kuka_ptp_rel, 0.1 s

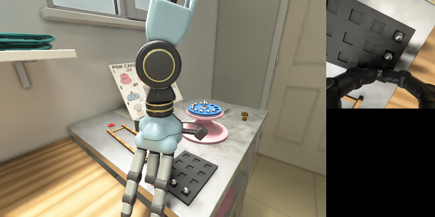R joints -20 49 11 116 -30 17 -63, 553 281 16, 0 0 -100, -49 87 0, 8, tips 0 -19 158, 30 118 162, 0 13 160, -30 120 161. Torso joints 635. Base. Camera 311 463 315, 73 -58 -35, -63 -77 -4

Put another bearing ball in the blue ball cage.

PTP_REL {A1 1.80, A2 -1.18, A3 0.97, A4 0.75, A5 -0.55, A6 0.75, A7 -1.76}
GRIP(0.0)
SET_index({index_x 0.0, index_y -1.6, index_z 1.0})
